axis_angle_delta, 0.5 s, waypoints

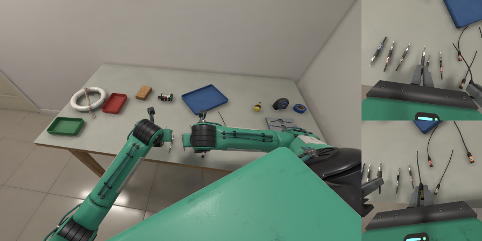R 409 -242 895, 42 -17 -89, -40 -92 -1, 11. L 506 -135 874, 37 -34 -87, -51 -85 11, 7. Camera 123 -35 1464, 57 -28 -77, -44 -90 0

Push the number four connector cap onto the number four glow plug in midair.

right position: 7.2 -3.6 3.3; rotation: 0.70 -0.52 -0.49 18.1; gripper: 0.0
left position: -0.5 -4.0 3.4; rotation: -0.76 0.54 -0.36 17.2; gripper: 0.0
